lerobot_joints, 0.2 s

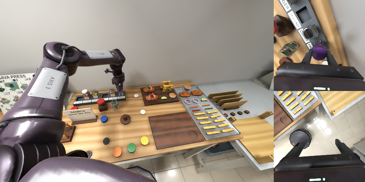R joints 7 130 -15 105 -72 37 103, 362 -506 269, 0 0 -100, 0 -100 0, 110. L joints 109 33 -136 61 -65 30 -153, 610 352 107, 0 1 -100, 100 -3 0, 46. Torso joints 766. Base. Head 20 44. Camera 133 27 620, 67 25 -70, 34 -94 0
{"right_j1.pos": 6.6, "right_j2.pos": 130.5, "right_j3.pos": -15.0, "right_j4.pos": 105.0, "right_j5.pos": -71.7, "right_j6.pos": 37.0, "right_j7.pos": 103.3, "right_grip.pos": 100, "left_j1.pos": 108.7, "left_j2.pos": 32.6, "left_j3.pos": -136.1, "left_j4.pos": 61.0, "left_j5.pos": -64.8, "left_j6.pos": 30.1, "left_j7.pos": -152.7, "left_grip.pos": 42, "t1.pos": 765.7, "forward.pos": 0.0, "left.pos": 0.0, "turn_left.pos": 0.0, "pan.pos": 20.2, "tilt.pos": 44.4}

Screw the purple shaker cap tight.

{"right_j1.pos": 6.6, "right_j2.pos": 130.5, "right_j3.pos": -15.0, "right_j4.pos": 105.0, "right_j5.pos": -71.7, "right_j6.pos": 37.0, "right_j7.pos": 103.3, "right_grip.pos": 100, "left_j1.pos": 108.6, "left_j2.pos": 32.4, "left_j3.pos": -136.2, "left_j4.pos": 60.8, "left_j5.pos": -64.9, "left_j6.pos": 30.4, "left_j7.pos": -152.8, "left_grip.pos": 51, "t1.pos": 765.7, "forward.pos": 0.0, "left.pos": 0.0, "turn_left.pos": 0.0, "pan.pos": 20.1, "tilt.pos": 44.4}
